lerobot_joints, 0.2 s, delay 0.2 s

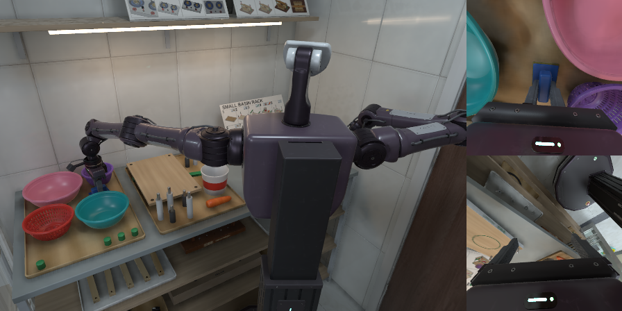R joints 4 102 -5 137 -58 20 63, 341 -229 164, 8 41 -91, -98 17 0, 110. L joints 89 67 -129 28 -68 35 7, 366 738 41, 0 0 -100, 78 63 0, 21. Torso joints 724. Base. Camera -754 197 823, 88 -3 -48, -2 -100 2
{"right_j1.pos": 3.7, "right_j2.pos": 102.2, "right_j3.pos": -4.7, "right_j4.pos": 137.4, "right_j5.pos": -58.0, "right_j6.pos": 20.0, "right_j7.pos": 62.5, "right_grip.pos": 100, "left_j1.pos": 89.1, "left_j2.pos": 67.0, "left_j3.pos": -129.3, "left_j4.pos": 27.9, "left_j5.pos": -67.8, "left_j6.pos": 34.7, "left_j7.pos": 7.3, "left_grip.pos": 19, "t1.pos": 723.7, "forward.pos": 0.0, "left.pos": 0.0, "turn_left.pos": 0.0}

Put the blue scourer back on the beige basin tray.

{"right_j1.pos": 3.6, "right_j2.pos": 102.2, "right_j3.pos": -4.6, "right_j4.pos": 137.3, "right_j5.pos": -58.0, "right_j6.pos": 20.0, "right_j7.pos": 62.5, "right_grip.pos": 100, "left_j1.pos": 88.1, "left_j2.pos": 66.6, "left_j3.pos": -129.3, "left_j4.pos": 27.6, "left_j5.pos": -67.1, "left_j6.pos": 35.3, "left_j7.pos": 7.3, "left_grip.pos": 0, "t1.pos": 723.7, "forward.pos": 0.0, "left.pos": -0.2, "turn_left.pos": 0.0}
